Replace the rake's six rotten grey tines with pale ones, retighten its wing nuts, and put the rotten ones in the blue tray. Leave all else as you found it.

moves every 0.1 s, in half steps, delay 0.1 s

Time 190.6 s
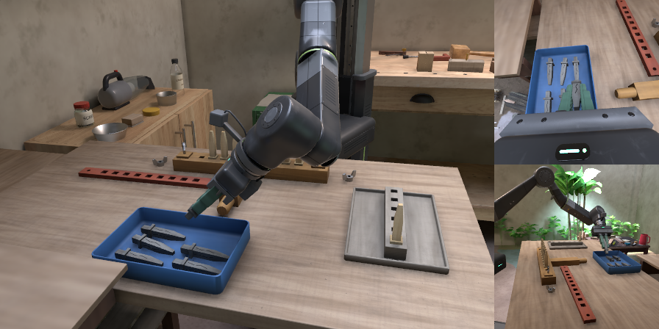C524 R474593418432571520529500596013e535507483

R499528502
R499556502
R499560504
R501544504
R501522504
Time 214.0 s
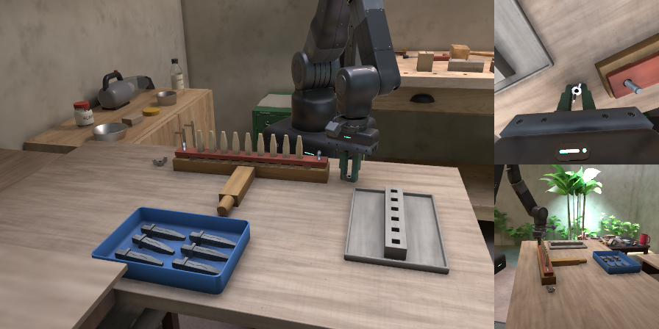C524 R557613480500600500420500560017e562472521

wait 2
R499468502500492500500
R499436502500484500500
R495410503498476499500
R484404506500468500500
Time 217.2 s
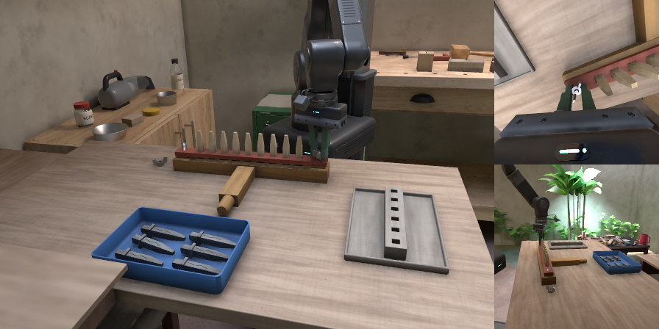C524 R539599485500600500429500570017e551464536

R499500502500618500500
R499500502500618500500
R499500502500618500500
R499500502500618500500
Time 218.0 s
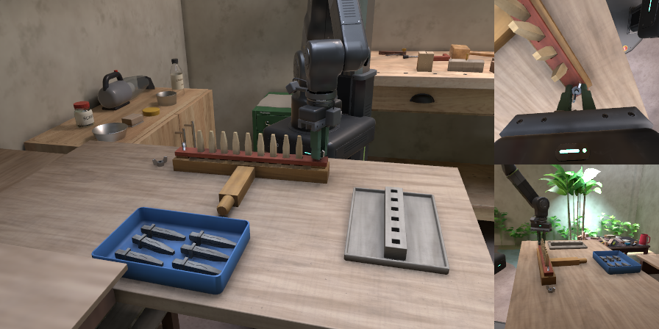C524 R539599485500600500582500557017e551464535

R500500500500616500500
R499500502500618500500
R499500502500618500500
R499500502500618500500
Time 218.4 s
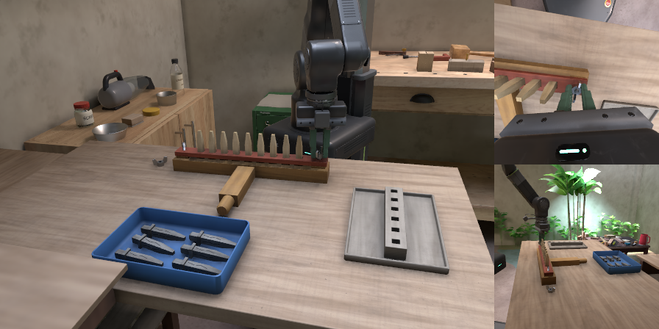C524 R539599484500600500596500473017e551464535

R499500502500618500500
R499500502500618500500
R499500502500618500500
R499500502500618500500
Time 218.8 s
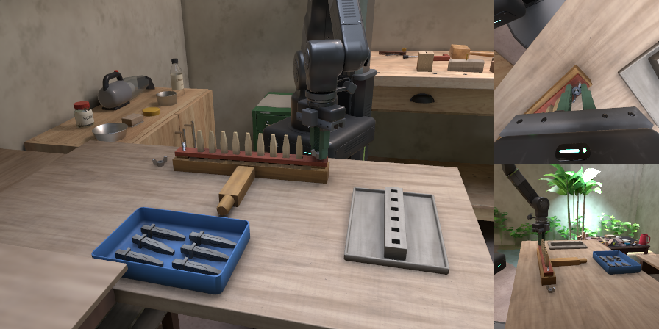C524 R539599485500600500541500409017e551464535

R499500502500618500500
R499500502500618500500
R499500502500618500500
R499500502500618500500
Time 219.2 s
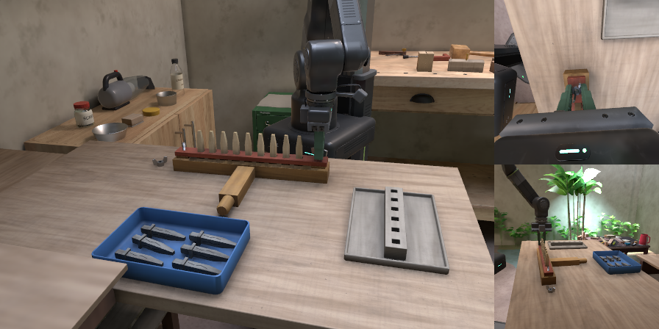C524 R539599485500600500456500410017e551464535

R499500502500614500500
R499500502500602500500
R499500502500584500500
R499500502500550500500
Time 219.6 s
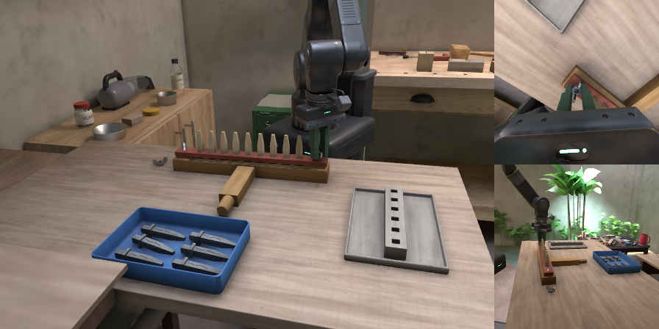C524 R539599485500600500406500465017e551464535

R499500502500518500500
hold
hold
R499500502500500500519
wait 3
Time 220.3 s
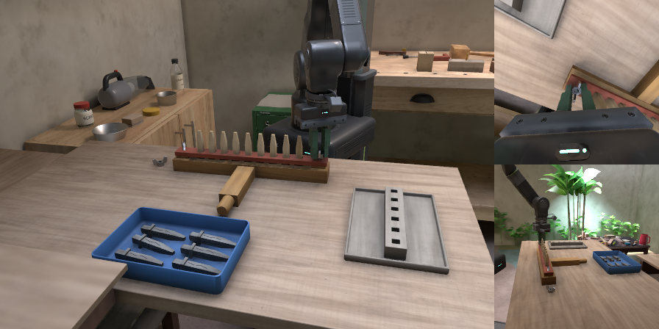C524 R539599485500600500404500472017e551464535

hold
hold
hold
hold
R498478499500482500500
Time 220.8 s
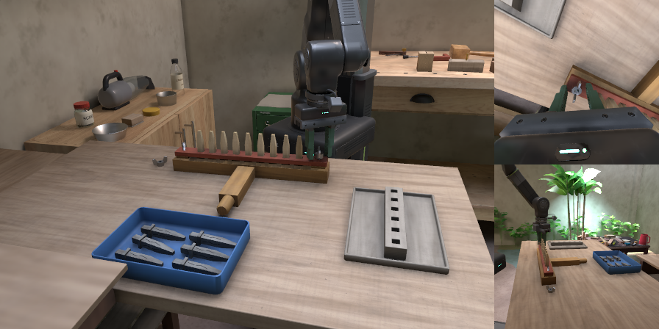C524 R539599485500600500404500472036e551464535

R500460500500460500500
R499462502500428500500
R499476502500402500500
R499490502500388500500
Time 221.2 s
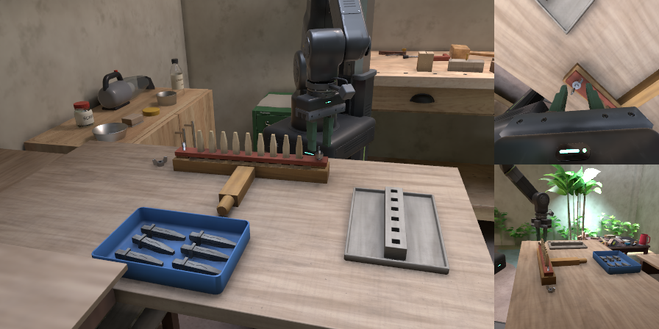C524 R539593485500600500429500430036e550462541

R499496502500386500500
R499500502500386500500
R500500500500386500500
R500500500500384500500
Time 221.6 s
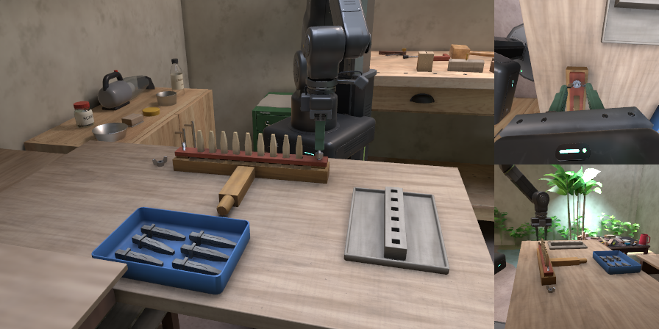C524 R539592485500600500506500400036e550462542

R499498502500384500500
R498498501500386500500
R498500501500386500500
R499500502500386500500
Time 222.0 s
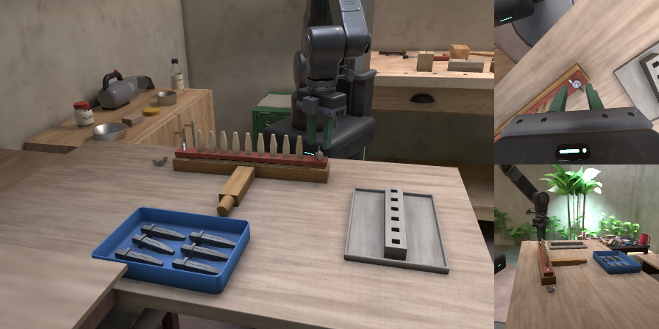C524 R539592485500600500580500440036e550462542

R499500502500386500500
R500498500500384500500
R500498500500384500500
R499500502500386500500
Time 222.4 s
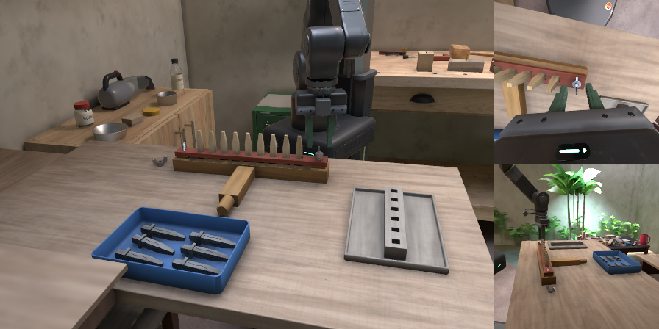C524 R539592484500600500598500521036e550462542

R499500502499386502500
R499500502499386502500
R499498502500386500500
R499498502500384500500
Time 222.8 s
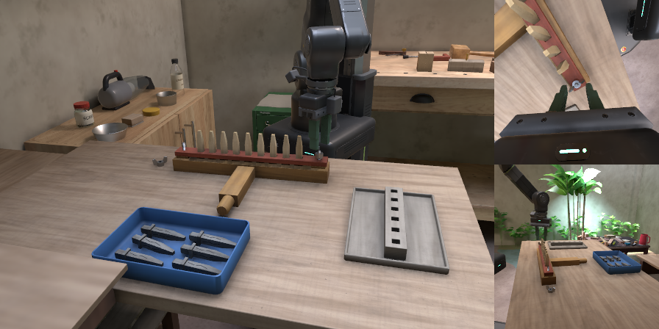C524 R539592485500600500549500587036e550462542

R499500502500384500500
R499500502500386500500
R498500499500386500500
R498498499500386500500
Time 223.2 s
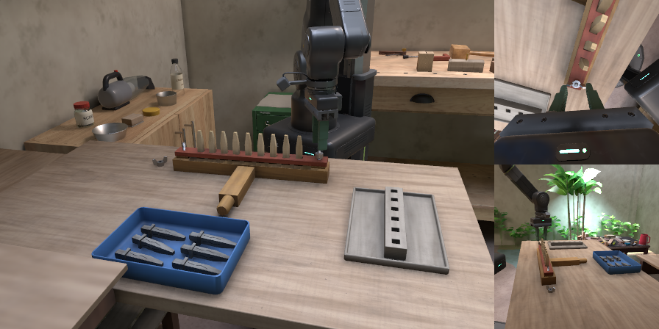C524 R539592485500600500466500594036e550462542

R499500502500386500500
R499506502500384500500
R499516502500390500500
R499528502500416500500
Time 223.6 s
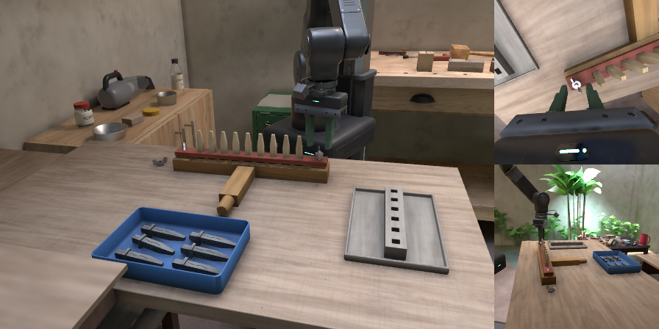C524 R539594484500600500407500537036e550462540

R499536502500446500500
R500524500498472499500
R499508502
R499500504500500500500
